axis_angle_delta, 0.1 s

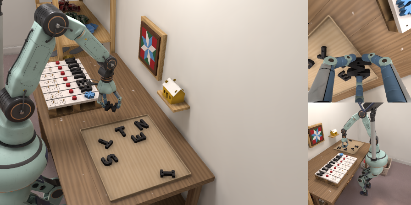R 390 81 124, 0 0 -100, 91 42 0, 46, tips 0 -19 144, 14 7 145, -51 29 146. Base. Camera -56 -1130 1077, 42 70 -58, 89 -45 9

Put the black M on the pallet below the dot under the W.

position: -2.2 5.7 1.0; rotation: 0.01 0.03 1.00 14.0; gripper: 3.0; thumb: -0.1 0.1 0.0; index: -0.8 0.3 -0.2; middle: 1.5 -0.7 -0.1
base: 0.0 0.0 0.0
